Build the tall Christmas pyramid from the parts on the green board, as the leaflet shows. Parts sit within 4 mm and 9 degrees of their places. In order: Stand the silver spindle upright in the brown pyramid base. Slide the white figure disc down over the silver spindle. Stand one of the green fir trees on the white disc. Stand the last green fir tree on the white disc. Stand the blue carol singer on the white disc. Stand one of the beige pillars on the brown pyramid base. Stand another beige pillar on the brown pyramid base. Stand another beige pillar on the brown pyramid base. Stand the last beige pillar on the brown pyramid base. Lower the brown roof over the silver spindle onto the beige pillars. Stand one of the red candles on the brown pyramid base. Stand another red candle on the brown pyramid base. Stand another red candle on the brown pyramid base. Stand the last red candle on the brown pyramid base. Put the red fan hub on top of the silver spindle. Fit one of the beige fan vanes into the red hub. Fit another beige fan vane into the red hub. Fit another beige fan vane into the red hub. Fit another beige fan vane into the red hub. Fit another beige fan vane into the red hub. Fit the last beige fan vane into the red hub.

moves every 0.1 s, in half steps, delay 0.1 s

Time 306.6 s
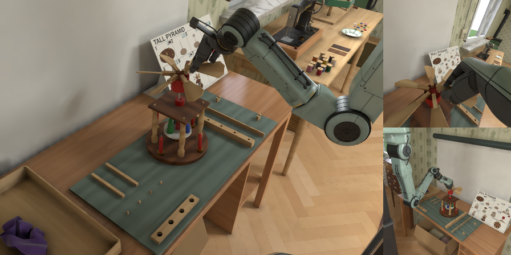C539 R514620474459590515518492598000t520543648i522569650m508554576r487551568e606615408

R500504503493500501500
R503506503494500500500
R501506502497498500500
R500506503
R500506503
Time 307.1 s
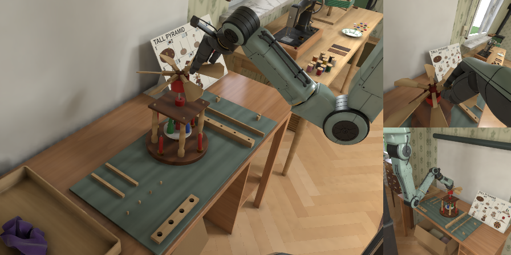C539 R514621475458590511518496598000t520543648i522569650m508554576r487551568e606615409

R500506503
R500506503
R501506502
R500506500
R502504499
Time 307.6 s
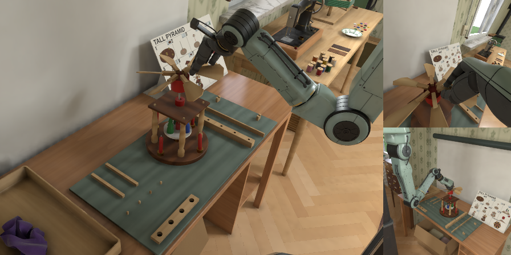C539 R515623475458590511518496598000t520543648i522569650m508554576r487551568e606615409

R500504497
hold
R500500500
hold
hold
hold
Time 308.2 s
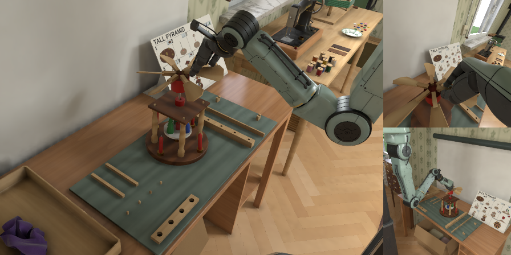C539 R515624475458590511518496598000t520543648i522569650m508554576r487551568e607615408

hold
hold
hold
hold
R500504500
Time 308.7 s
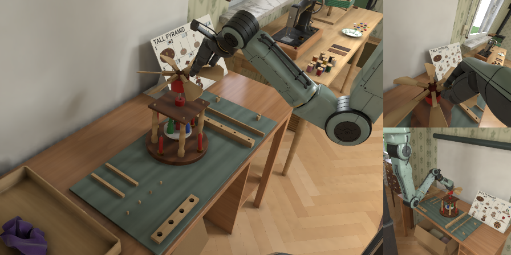C539 R515624475458590511518496598000t520543648i522569650m508554576r487551568e607615408

R500510500
R501512502
R501510502
R500506500
hold
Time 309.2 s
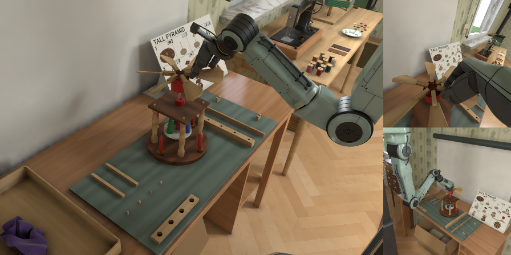C539 R515626475458590511518496598000t520543648i522569650m508554576r487551568e608615408

hold
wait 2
R503504500
R504506499
hold
hold
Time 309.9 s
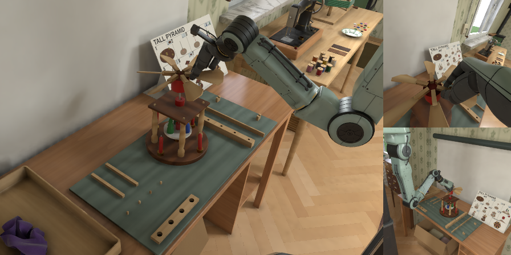C539 R515627475458590511518496598000t520543648i522569650m508554576r487551568e609615408

hold
R500502500t501505498i501495498
Rt500501500i500499500
Rt500499500i500501500
hold
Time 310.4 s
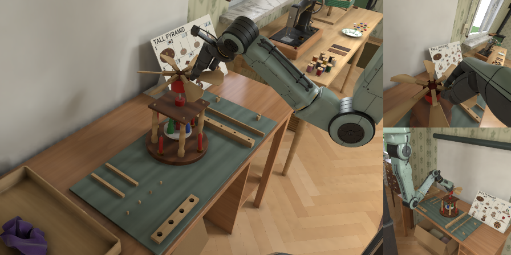C539 R515627475458590511518496598000t520542648i522569650m508554576r487551568e609615408

Rt500499500i500501500
Rt500499500i500501500
Rt500496500i499504500
hold
Rm500500502r500499503
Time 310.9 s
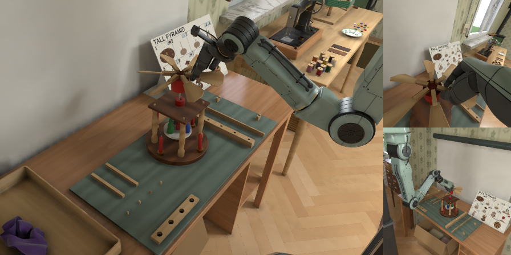C539 R515627475458590511518496598004t519540649i521572650m508554576r487551568e609615408

Ri500502500m500497505r500499506
Rm500499509r500497508
Rm500500505r500499507
R501498502m500500503r500499505
R507486499m500500503r500500503
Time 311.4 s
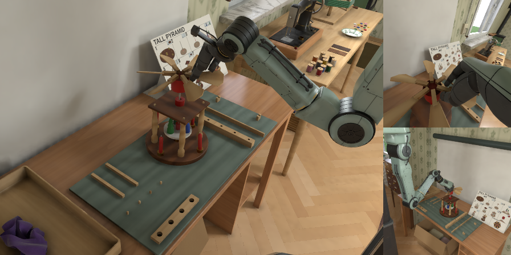C539 R515627475458590511518496598008t519537649i521575650m508552584r487548576e609615408

R516468494t500498500i499502500m500501504r500500502
R527456476t500495500i499505500m500501504
R536454456t500492500i499508500
R547460435t500489500i499510500m500500502
R557466419t500489500i499511500
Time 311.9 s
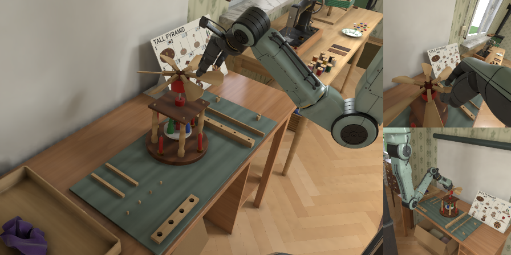C539 R521619470458590511518496598015t519533649i520580650m508553588r487548579e611616406

R560474416t500488500i499511500
R557480422t500489500i500511500
R544486441497500500500t500489500i500510500
R528492462
R513498481
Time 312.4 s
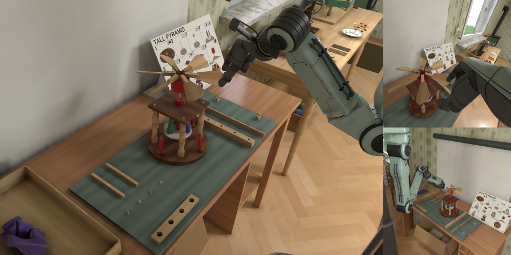C539 R535611450458590511518496598040t519515649i519597650m508553589r487548579e625616402

R502500493499500498500
hold
hold
hold
hold
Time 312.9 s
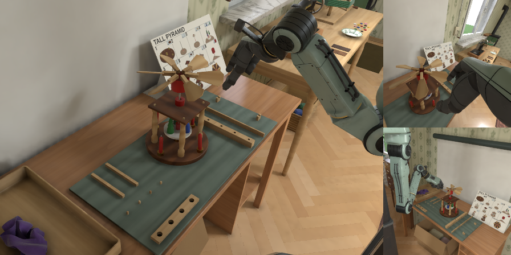C539 R537611448458590511518497598046t519512649i519600650m508553589r487548579e626616402

hold
hold
hold
hold
hold
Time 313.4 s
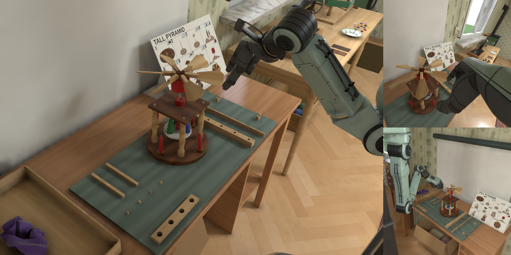C539 R537611448458590511518497598046t519512649i519600650m508553589r487548579e626616402

hold
hold
hold
hold
hold
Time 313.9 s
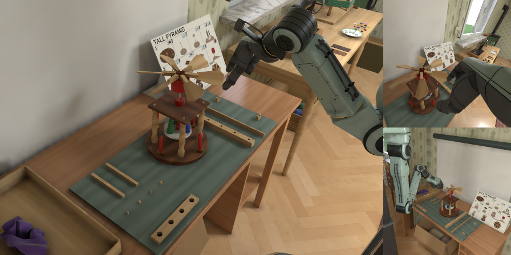C539 R537611448458590511518497598046t519512649i519600650m508553589r487548579e626616402

done
